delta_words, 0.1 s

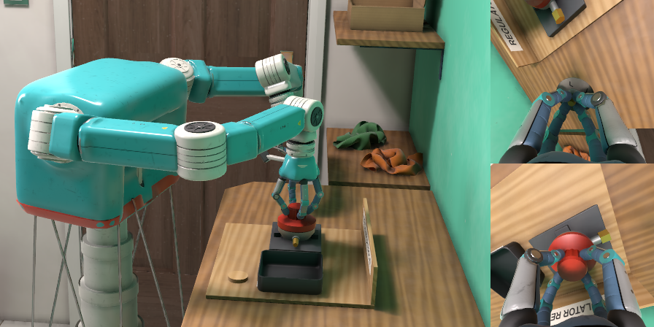R 127 639 1611, -1 100 -1, 97 1 23, 34, tips 0 -24 122, 24 0 122, 0 24 121, -24 0 122. L 145 586 1825, 33 92 -22, -93 29 -21, 7, tips 0 10 123, 10 0 123, 0 -11 123, -10 0 123. Base. Camera 1560, 1 32 95, 100 -2 0

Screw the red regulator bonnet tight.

R left 1 up 1 away 1 cw 25 close 15t500526485i464500476m500465477r536500476 L right 0 close 7t501491495i486500492m503513493r513500493 B500500500
